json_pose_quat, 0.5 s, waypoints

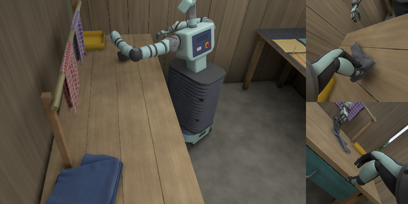R 473 -33 863, 23 36 -91, 50 76 42, 40, tips 13 13 104, 18 66 105, 4 66 105. L 438 424 900, 1 -1 -100, -47 88 -1, 1, tips 11 -30 106, 18 -43 106, 4 -44 106. Base. Camera -1019 1434 1893, 55 -52 -66, -66 -75 4
{"right": {"position": [0.473, -0.033, 0.863], "rotation": [0.058, 0.278, 0.936, 0.208], "gripper": 0.040, "thumb": [0.013, 0.013, 0.104], "index": [0.018, 0.066, 0.105], "middle": [0.004, 0.066, 0.105]}, "left": {"position": [0.438, 0.424, 0.900], "rotation": [0.002, -0.240, 0.971, -0.004], "gripper": 0.001, "thumb": [0.011, -0.030, 0.106], "index": [0.018, -0.043, 0.106], "middle": [0.004, -0.044, 0.106]}, "base": [0.000, 0.000, 0.000]}

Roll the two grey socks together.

{"right": {"gripper": 0.041, "thumb": [0.013, 0.012, 0.105], "middle": [0.004, 0.066, 0.106]}, "left": {"position": [0.411, 0.473, 0.872], "rotation": [0.001, -0.249, 0.968, -0.004], "gripper": 0.000, "thumb": [0.019, -0.072, 0.081], "index": [0.015, -0.017, 0.090], "middle": [0.004, -0.029, 0.097]}}
